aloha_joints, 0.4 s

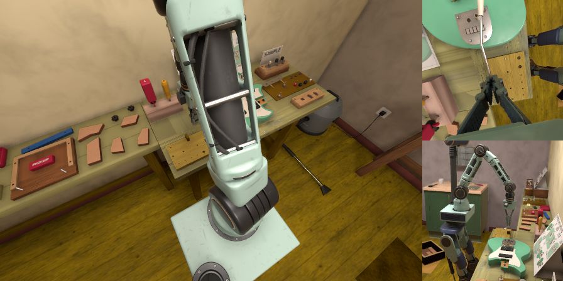R joints -8 21 -20 121 12 39 67, 430 -65 116, 1 0 -100, -100 -4 -1, 3. Torso joints 418. Base. Camera -19 101 670, 48 -27 -83, -49 -87 0
[-0.144, 0.373, -0.356, 2.108, 0.211, 0.686, 1.173, 0.02, 0.418, 0.000, 0.000, 0.000]

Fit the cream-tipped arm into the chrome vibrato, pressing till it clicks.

[0.064, 0.446, -0.387, 1.999, 0.248, 0.734, 0.980, 0.00, 0.418, 0.000, 0.000, 0.000]
